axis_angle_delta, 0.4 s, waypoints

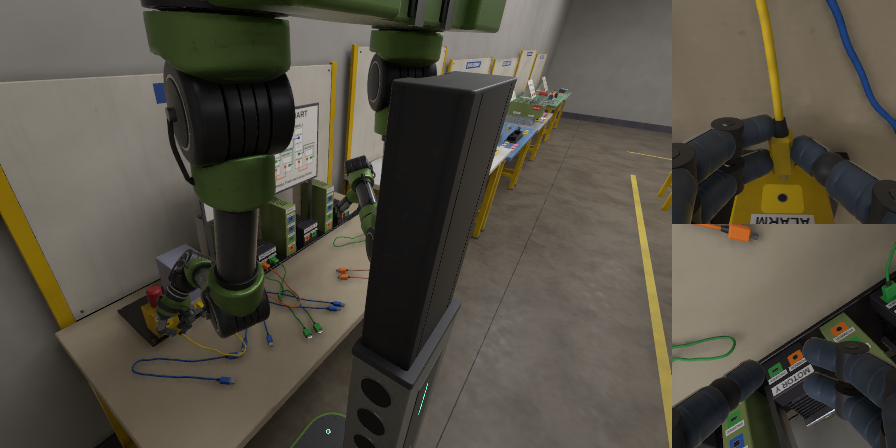R 347 -448 244, 41 8 -91, 41 87 26, 23, tips 0 -21 146, 12 20 147, -12 19 146. L 510 176 56, 18 1 -98, 6 100 2, 8, tips 0 12 145, 12 -14 147, -12 -12 147. Base. Camera -255 473 843, 50 -71 -50, -80 -59 5

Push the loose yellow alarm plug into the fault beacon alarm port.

right position: 0.0 0.0 0.0; gripper: 2.3; thumb: 0.0 -0.1 0.0; index: 0.0 0.0 0.0; middle: 0.0 0.1 0.0
left position: 0.6 0.1 0.0; rotation: -0.40 0.23 -0.89 3.1; gripper: 0.0; thumb: 0.0 -1.2 -0.5; index: 0.0 1.1 -0.5; middle: 0.0 1.0 -0.4
base: 0.0 0.0 0.0
